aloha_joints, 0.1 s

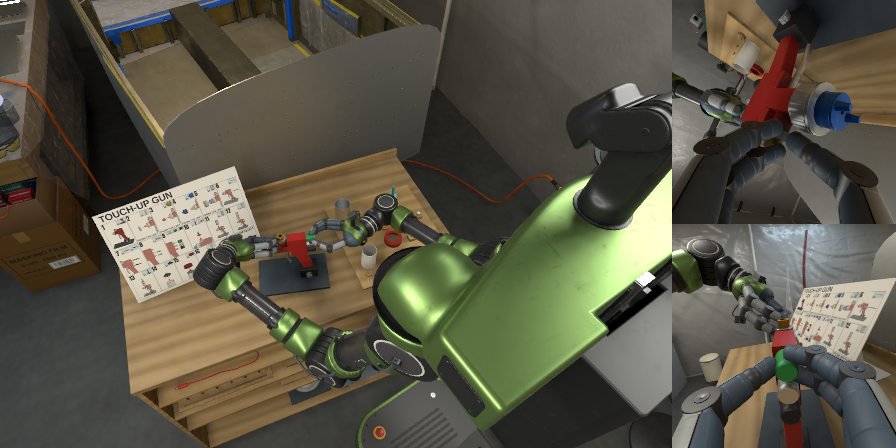R joints -16 15 73 90 -90 -2, 565 142 1078, 40 91 0, 91 -40 -1, 7, tips 0 -13 144, 12 8 144, -12 14 145. L joints 26 18 93 47 -81 -149, 605 255 1092, 11 -88 -46, 89 29 -34, 1, tips 0 11 146, 12 -10 146, -12 -5 145. Torso joints 736. Base. Camera -84 457 2066, 52 -32 -79, -53 -85 -1
[0.449, 0.311, 1.624, 0.827, -1.419, -2.603, 0.01, 0.000, 0.011, 0.146, 0.012, -0.010, 0.146, -0.012, -0.005, 0.145, -0.276, 0.264, 1.277, 1.574, -1.577, -0.027, 0.06, 0.000, -0.013, 0.144, 0.012, 0.008, 0.144, -0.012, 0.014, 0.145, 0.736, 0.000, 0.000, 0.000]

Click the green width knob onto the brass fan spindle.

[0.438, 0.310, 1.623, 0.825, -1.414, -2.600, 0.10, 0.000, 0.011, 0.146, 0.012, -0.009, 0.146, -0.012, -0.027, 0.152, -0.291, 0.286, 1.249, 1.574, -1.561, -0.035, 0.00, 0.000, 0.019, 0.123, 0.012, -0.012, 0.133, -0.012, -0.014, 0.132, 0.736, 0.000, 0.000, 0.000]
